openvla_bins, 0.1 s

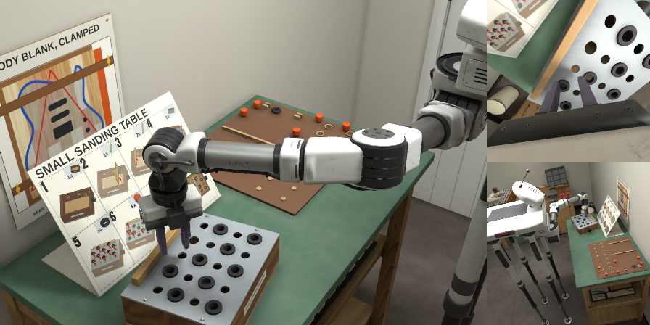R -137 162 1115, 0 82 57, 91 -23 33, 35. Base. Camera 1758, 0 -82 -57

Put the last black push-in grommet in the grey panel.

134 118 143 128 128 128 100 128 128 128
